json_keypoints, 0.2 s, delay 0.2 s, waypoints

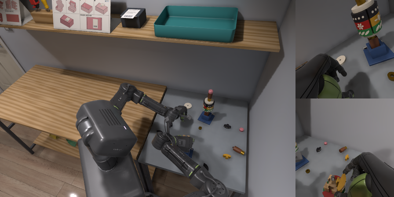R 405 136 965, 33 44 -83, 81 -59 1, 28, tips 15 15 124, 15 74 126, 7 44 72, -10 40 64, -22 39 58. L 531 361 831, 25 0 -97, -70 -70 -17, 21, tips 15 -21 124, 15 -72 125, 7 -43 74, -10 -40 66, -21 -39 60. Base. Camera 98 -343 1889, 19 67 -72, 92 -37 -11
{"right": {"points": [365.3, 83.1, 1064.8, 385.4, 150.4, 964.6, 424.6, 121.9, 965.0], "thumb": [14.6, 15.2, 124.1], "index": [14.9, 73.6, 125.8], "middle": [6.5, 43.6, 72.2], "ring": [-9.9, 40.0, 64.2], "little": [-21.7, 39.1, 58.2]}, "left": {"points": [501.4, 361.7, 947.3, 516.5, 346.9, 827.4, 545.2, 375.6, 834.6], "thumb": [15.2, -21.4, 124.2], "index": [15.2, -72.0, 125.2], "middle": [6.6, -43.2, 74.1], "ring": [-9.8, -40.4, 65.8], "little": [-21.4, -38.9, 59.7]}, "base": [0.0, 0.0, 0.000]}

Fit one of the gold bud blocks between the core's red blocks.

{"right": {"points": [365.3, 83.3, 1063.5, 386.7, 149.9, 963.3, 423.9, 122.5, 963.7], "thumb": [14.6, 16.4, 123.9], "index": [14.9, 72.3, 125.6], "middle": [6.5, 43.6, 72.1], "ring": [-9.9, 40.0, 64.1], "little": [-21.4, 39.1, 58.5]}, "left": {"points": [501.1, 362.3, 946.7, 516.0, 347.4, 826.8, 545.1, 376.4, 834.0], "thumb": [15.3, -21.3, 124.2], "index": [15.3, -71.6, 125.2], "middle": [6.6, -43.2, 74.3], "ring": [-9.8, -40.4, 65.9], "little": [-21.3, -39.0, 60.1]}, "base": [-0.2, -0.3, 0.000]}
